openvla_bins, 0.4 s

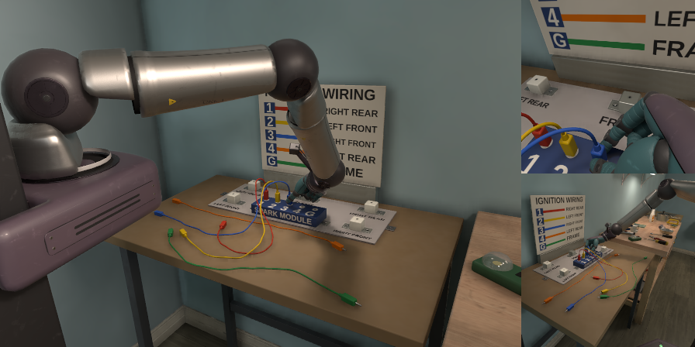R 92 74 1133, -55 62 57, 47 -34 82, 1, tips 18 34 124, 17 55 125, 7 45 63, -10 43 56, -22 42 51. Base. Camera 503, -5 -94 -33

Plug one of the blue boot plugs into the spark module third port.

128 120 127 128 128 128 0 128 128 128 128 128 128 128 128 128 128 128 128 128 128 128 128 128 128
